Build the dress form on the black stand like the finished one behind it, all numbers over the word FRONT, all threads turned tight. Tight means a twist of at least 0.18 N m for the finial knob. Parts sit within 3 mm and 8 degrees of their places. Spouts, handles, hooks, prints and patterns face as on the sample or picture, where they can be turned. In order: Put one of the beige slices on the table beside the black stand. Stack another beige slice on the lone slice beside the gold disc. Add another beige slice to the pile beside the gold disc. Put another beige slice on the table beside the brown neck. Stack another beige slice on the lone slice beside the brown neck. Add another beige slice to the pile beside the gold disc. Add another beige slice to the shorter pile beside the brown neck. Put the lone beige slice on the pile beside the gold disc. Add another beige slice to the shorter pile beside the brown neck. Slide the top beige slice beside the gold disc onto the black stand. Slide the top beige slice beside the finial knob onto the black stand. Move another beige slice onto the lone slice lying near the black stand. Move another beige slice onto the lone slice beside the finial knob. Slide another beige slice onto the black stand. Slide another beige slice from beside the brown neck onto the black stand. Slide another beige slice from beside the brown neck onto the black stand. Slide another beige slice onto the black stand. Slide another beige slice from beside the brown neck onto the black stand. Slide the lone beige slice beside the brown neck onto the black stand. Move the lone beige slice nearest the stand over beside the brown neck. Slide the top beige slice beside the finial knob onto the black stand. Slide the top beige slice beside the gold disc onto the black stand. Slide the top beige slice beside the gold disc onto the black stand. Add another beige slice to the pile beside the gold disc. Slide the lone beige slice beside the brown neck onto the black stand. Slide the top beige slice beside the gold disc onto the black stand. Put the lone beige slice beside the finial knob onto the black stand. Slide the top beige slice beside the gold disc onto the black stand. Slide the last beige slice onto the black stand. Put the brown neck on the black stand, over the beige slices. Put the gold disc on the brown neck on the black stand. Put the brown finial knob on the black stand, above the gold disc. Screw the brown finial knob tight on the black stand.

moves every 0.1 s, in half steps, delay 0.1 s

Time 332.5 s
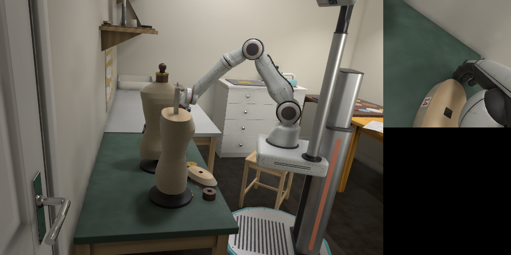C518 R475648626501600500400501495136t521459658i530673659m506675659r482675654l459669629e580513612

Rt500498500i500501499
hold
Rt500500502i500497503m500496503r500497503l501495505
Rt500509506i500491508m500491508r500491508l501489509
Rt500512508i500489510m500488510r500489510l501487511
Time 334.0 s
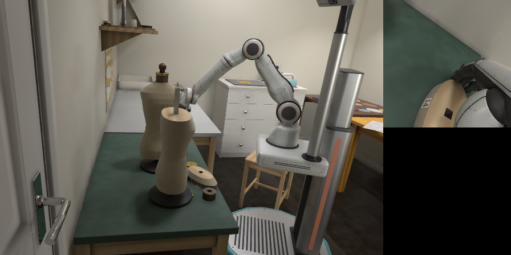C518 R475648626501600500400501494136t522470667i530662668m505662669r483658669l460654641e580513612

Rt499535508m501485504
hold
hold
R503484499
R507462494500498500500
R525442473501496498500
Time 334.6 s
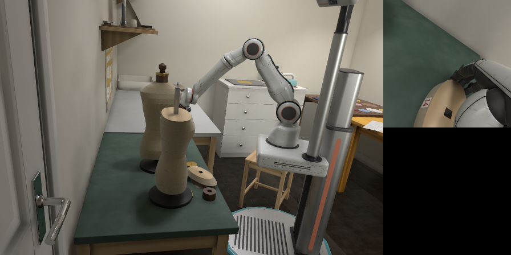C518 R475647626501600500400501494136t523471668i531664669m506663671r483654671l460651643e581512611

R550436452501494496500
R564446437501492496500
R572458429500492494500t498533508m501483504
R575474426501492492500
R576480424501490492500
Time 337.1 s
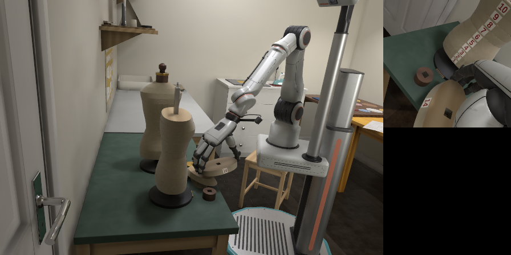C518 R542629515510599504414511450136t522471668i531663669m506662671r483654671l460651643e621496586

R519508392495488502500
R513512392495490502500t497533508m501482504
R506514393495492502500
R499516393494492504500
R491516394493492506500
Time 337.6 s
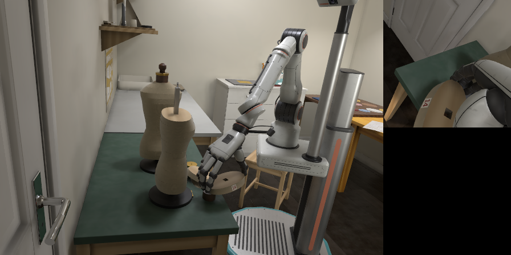C518 R545632489508600503419509442136t521471668i531663669m506662671r483654671l460651643e613500572

R482516395495492507500
R473518400495494507500
R469524405495494507500t499533508
R472534426495496507500
R481538448495498507500
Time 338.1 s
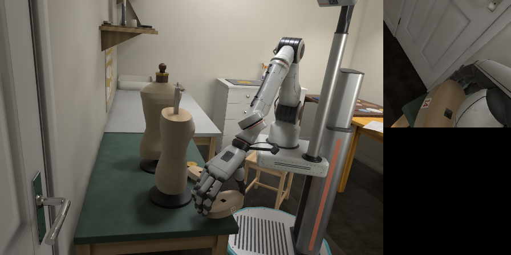C518 R540638459503600502423504436136t521470668i531663669m506662671r483654671l460651643e605510553

R491536473
R495528490
R498520499
R499510502t500533508i497475508
R502504501
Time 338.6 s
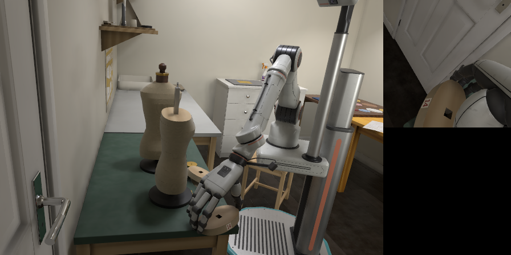C518 R537647452500600501423501436136t521470668i531663669m506662671r483654671l460651643e601517545

hold
hold
hold
R499500502t504517506i499488505m501491502
Rt499500500i500500501m500500501
Rt499499499i500501499m500501499r500501499l500501499
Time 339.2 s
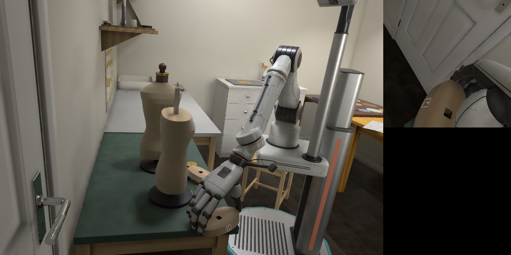C518 R537648452500600500423500436136t524470668i531664669m506662671r483654671l460651643e601517545

Rt496499499i500501499m500502499r500502499l500502499
Rt502498498i500501498m500502498r500503498l500503498
Rt502497498i500502498m500502498r500504498l500503498
Rt504492495i499508493m500507493r500512491l501510492
Rt496490492i499510489m500510489r500517487l499518484
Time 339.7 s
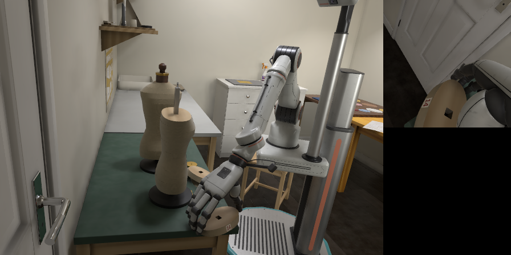C518 R537648452500600500423500436136t524466665i531667666m506666669r482658669l460654641e600517545

Rt498493494i499507492r500513489
Rt498498497r500508492
Rt500500498r500505495
hold
Rr500502499
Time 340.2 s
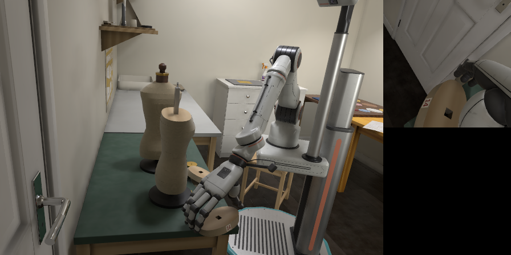C518 R537648452500600500423500436136t522457657i530675657m506676658r482675654l458672626e600517545

hold
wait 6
R502470501
R504446501
R504446501
R503466503
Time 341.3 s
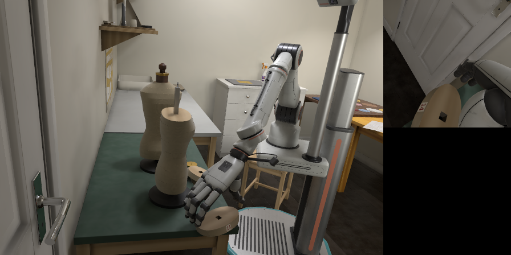C518 R537641452500600500423500436136t521457657i530675657m506676658r482676653l458672626e602515547

R502482501
hold
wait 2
Rt500500501i500499501
Rt500503503i498496504m500490504r500498501
Rt501510509i496488511m500452506r499472509l501489510
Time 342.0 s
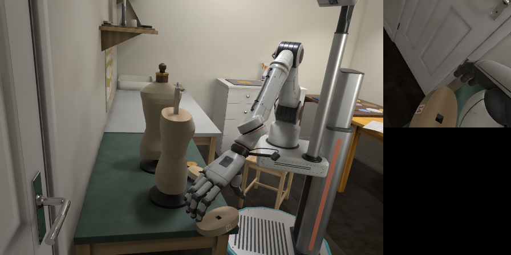C518 R537638452500600500423500436136t521457657i530675657m506676658r482676653l458672626e603513549

Rt501518514i493482514m501405480r500411496l504444525
Rt497523514i494478514m502406456r502393461l509397502
Rt501517509i496483509m503440449r504420437l510400455
Rt502510504m502479468r503467451l508442439
Rt501503502r501492478l502487459
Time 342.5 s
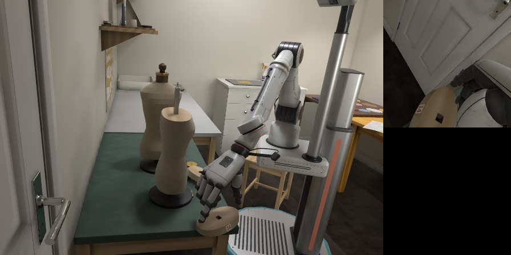C518 R537638452500600500423500436108t520481674i522652675m508568623r484565621l467568630e603513549

Rm501498492r501499494l501499488
Rr501500497l501500497
Rm500499496r501500497l501500497
Rr500500497
Rr500500497l500500497
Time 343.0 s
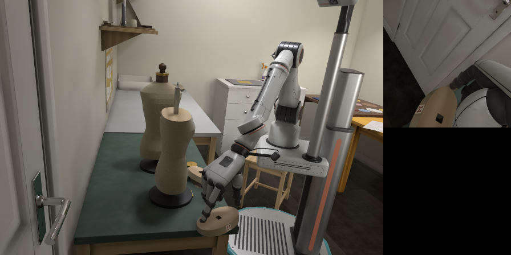C518 R537638452500600500423500436100t521484675i522648676m509562606r486558597l470555587e603513549

Rr500499497l500500498
hold
Rl500501499
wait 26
R497496501500506500500t500503501i499491502
R496494500498516499500t500508502i499489502
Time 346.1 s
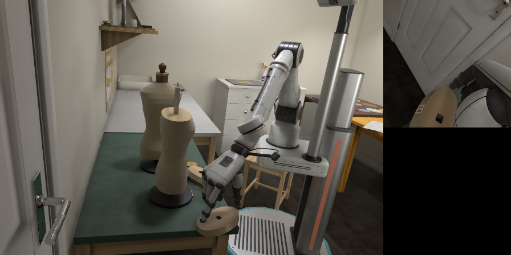C518 R537638452500600500423500436100t521484675i522648676m509562605r486557594l470556584e603513549

R492492499496526499500t500512501i500490501
R490490498496534500500t500506501i500495500
R490490498495538502500t500504500
R493490497495538502500i500497500
R492492499495538502500t500511502i500489502m500500497r500501497l501500498
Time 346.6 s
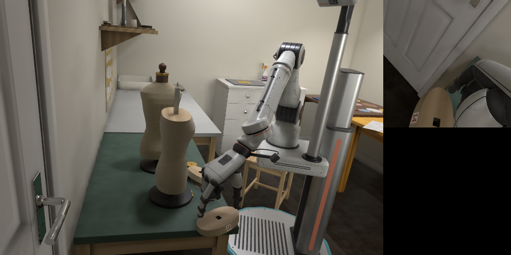C518 R535636451500600497410499457084t521494677i521636678m509562605r486557594l470556584e604514547

R492492499494538504500t500502500i500501500m501500500r500501500l501500500
R495494502494538504500m500500501r500500501
R495494502494536504500
R496494500493536506500
R495498502493538506500
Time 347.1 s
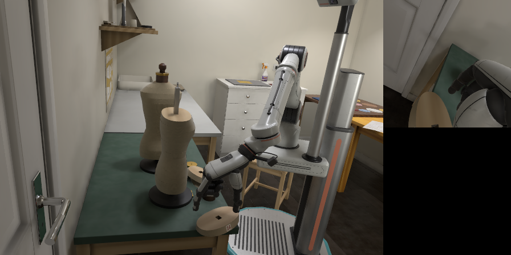C518 R533634451495600491401495491080t521498677i521635678m509562606r486557594l470556584e606516543

R497500503493538506500
R497500503493536506500
R499502504493536508500
R501502503493536508500
R506502502493536508500
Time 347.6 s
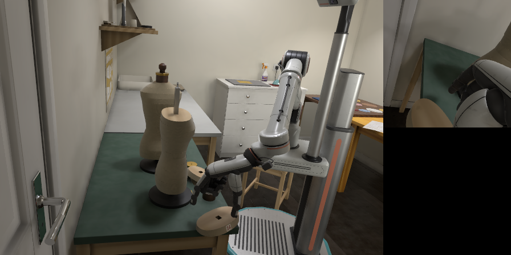C518 R531634451487598487403490524080t521497677i521636678m509562606r486557594l470556584e607521537

R507500503492536510500
R514500503492536510500
R516502504492536510500
R518504503491534512500
R520504503491534512500
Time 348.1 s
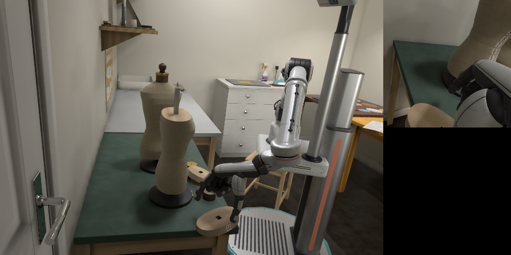C518 R532634451472595486420485559081t521497677i521636678m509562606r486557594l470556584e609528530

R522504504491534512500
R523504502491534512500
R518514503494528511500
R513522500495520507500
R507528503497512503500
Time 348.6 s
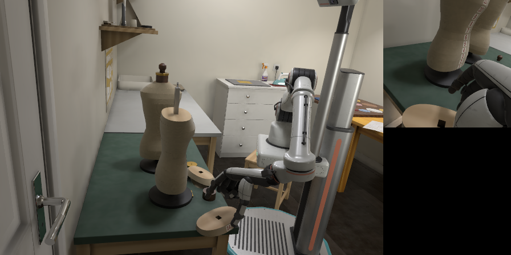C518 R537636452458590490444483581081t521497677i521636678m509562606r486557594l470556584e611537523

R503524503
R499512502500502500500
hold
R499498502
hold
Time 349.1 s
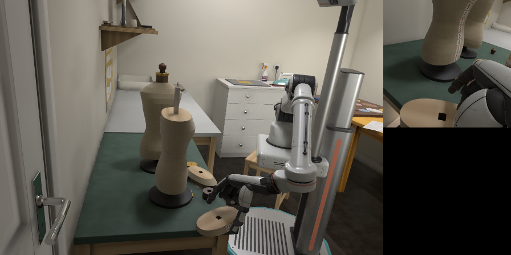C518 R538641452456589491449483585081t521497677i521636678m509562606r486557594l470556584e611542520

hold
hold
R499512502t500503500i500496500
R497524501
R497528503t500503500
R499522502t500508501i500492501m500500498r500500498l500500499
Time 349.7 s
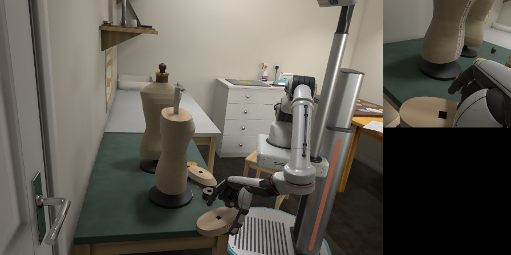C518 R538644452456589491449483585076t521499677i521632678m509562606r486557594l470556584e611543519

R499514502t500500499i501500500m500500499r499500500l500500501
R500508500t500505500i501494500m500500499r500500499l500500499
R501504503t500497499i500504499m500500501r500500501l500500501
hold
hold
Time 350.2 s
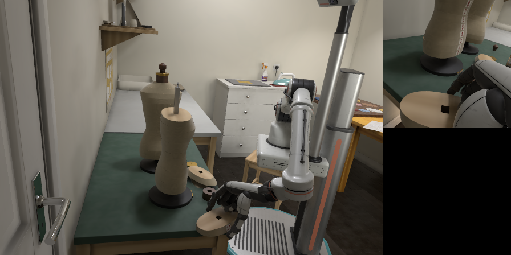C518 R537648452456589491449483585069t521504677i522627678m509562605r486557593l470556584e610545518

hold
R499498502t500503500i500496500
Rt500509500i500490500
Rt500513500i500486500
Rt500512500i500487500
Rt500504501i500495501r500500499l500500499
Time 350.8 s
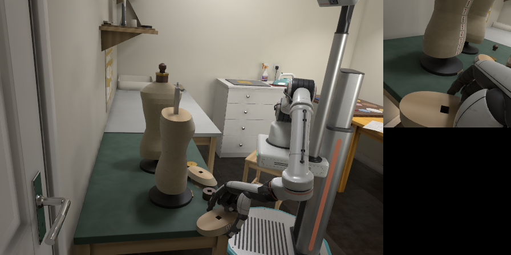C518 R537648452456589491449483584065t521507676i521625678m509562605r486557594l470556585e610545518

Rt500513500i501486500m500500496r500501496l500500497
Rt501523499i502477499r500500496l501500496
Rt501526499i502474499m500500495r500500496l501501496
Rt501527499i502474499m500500495r500500496l501501496
Rr500500496l501501496
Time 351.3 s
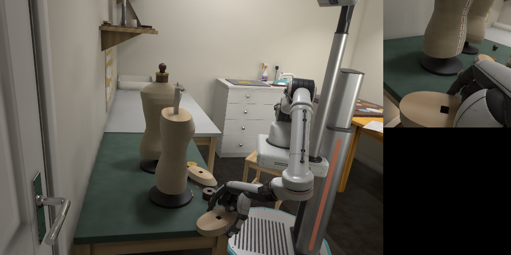C518 R537648452456589491449483584063t522508677i521623678m509562601r486557590l470556581e610545518

Ri502474498m500500496r500501496
Rm501500496r499501496l500501497
hold
Rm500500496r499501496l500501497
Rt501526498m500500496l500501497
